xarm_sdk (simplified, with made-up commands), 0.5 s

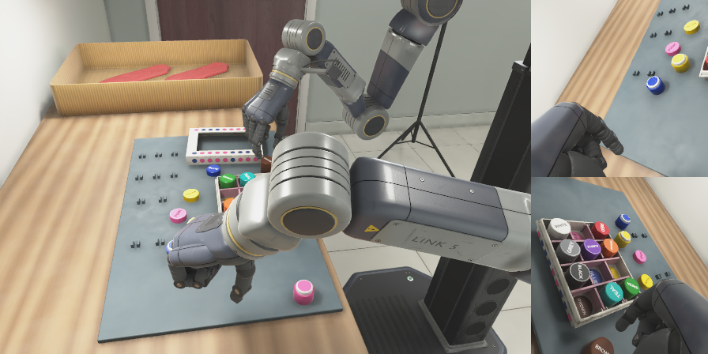R 451 -78 69, 0 0 -100, 80 61 0, 24, tips 15 20 124, 15 74 125, 6 44 74, -10 41 66, -21 39 59. L 583 305 111, 0 -1 -100, -76 65 0, 24, tips 15 -20 124, 15 -74 125, 7 -44 74, -10 -41 66, -21 -39 60. Base. Camera 592 648 513, -15 -80 -57, -99 17 3
right.set_servo_cartesian([450.9, -78.1, 68.9, -180.0, 0.0, 127.2])
right.set_gripper_position(210)
right.move_thumb(15.0, 20.2, 124.1)
right.move_index(14.8, 74.2, 125.4)
right.move_middle(6.5, 43.6, 73.8)
right.move_ring(-10.2, 40.5, 65.6)
right.move_little(-21.3, 39.4, 59.3)
left.set_servo_cartesian([582.7, 304.7, 111.0, -179.8, -0.3, -130.3])
left.set_gripper_position(209)
left.move_thumb(15.0, -20.1, 124.2)
left.move_index(14.6, -73.7, 125.4)
left.move_middle(6.5, -43.7, 73.8)
left.move_ring(-9.8, -40.7, 66.3)
left.move_little(-21.2, -38.9, 59.6)
base.move(0.0, 0.0, 0.0)

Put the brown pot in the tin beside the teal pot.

right.set_servo_cartesian([450.5, -77.5, 53.8, -179.8, 0.0, 127.3])
right.set_gripper_position(209)
right.move_thumb(15.2, 20.7, 124.1)
right.move_index(15.1, 73.7, 125.4)
right.move_middle(6.4, 43.9, 73.7)
right.move_ring(-10.2, 40.6, 65.6)
right.move_little(-21.3, 39.4, 59.0)
left.set_servo_cartesian([582.4, 304.5, 111.2, -179.8, -0.3, -130.3])
left.set_gripper_position(210)
left.move_thumb(15.1, -19.9, 124.2)
left.move_index(14.6, -73.2, 125.4)
left.move_middle(6.5, -43.8, 73.8)
left.move_ring(-9.8, -40.7, 65.8)
left.move_little(-20.9, -38.9, 59.6)
base.move(-0.2, -0.1, 0.0)
